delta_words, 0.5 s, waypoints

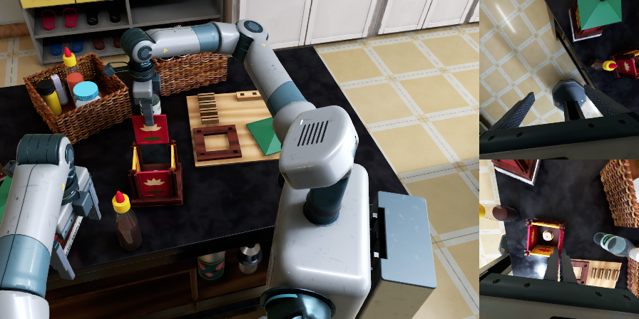R -227 939 982, 1 100 0, -10 0 99, 5. L -285 810 487, 0 100 0, 16 0 99, 128. Base. Camera 1188, 3 75 67, 100 -4 0

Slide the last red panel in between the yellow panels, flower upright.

R right 1 down 55 close 5 L right 0 tipaway 0 B500500500
